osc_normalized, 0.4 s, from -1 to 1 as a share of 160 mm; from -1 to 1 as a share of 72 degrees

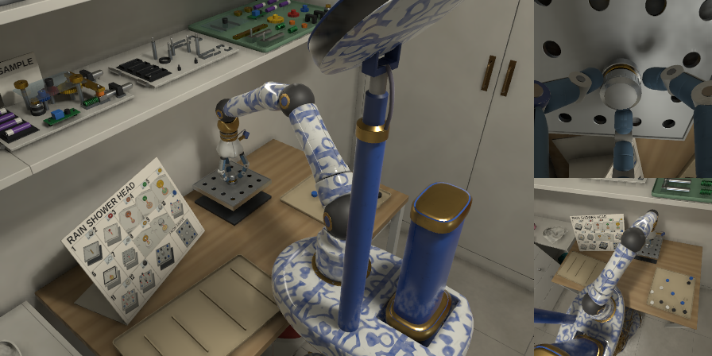R 609 -142 123, 0 0 -100, -91 42 0, 40, tips 0 -28 146, 24 14 147, -24 14 147. Base. Camera -408 829 1118, 53 -61 -59, -76 -65 -2

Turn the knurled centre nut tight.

[0.000, -0.004, -0.002, -0.001, -0.001, -0.016, 0.74, 0.000, 0.003, 0.001, -0.037, -0.023, 0.000, 0.017, -0.012, -0.003, 0.000, 0.000, 0.000]
